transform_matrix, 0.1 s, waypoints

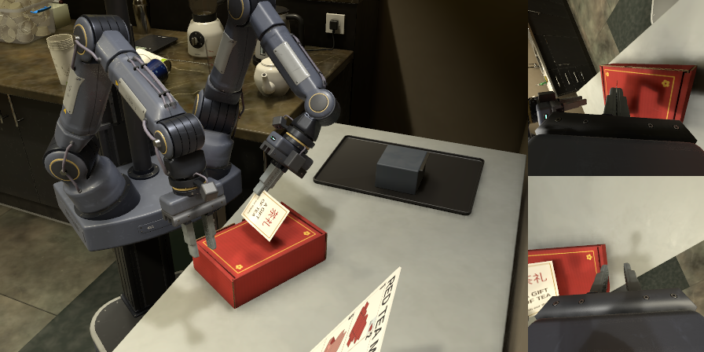R 533 -108 152, 17 1 -99, 5 -100 0, 28. L 445 87 159, -6 -71 -70, 12 69 -71, 0. Base. Camera 1287 -464 796, -71 48 -51, 57 82 -3
right matrix: 0.984 0.046 0.171 0.533 0.046 -0.999 0.009 -0.108 0.171 -0.001 -0.985 0.152; gripper: 0.028
left matrix: -0.990 0.123 -0.061 0.445 0.130 0.691 -0.712 0.087 -0.046 -0.713 -0.700 0.159; gripper: 0.000
base: 0.000 0.000 0.000

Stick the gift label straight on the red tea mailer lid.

right matrix: 0.984 0.046 0.171 0.533 0.046 -0.999 0.009 -0.107 0.171 -0.001 -0.985 0.152
left matrix: -1.000 0.002 0.020 0.441 -0.015 0.561 -0.828 0.062 -0.013 -0.828 -0.561 0.133
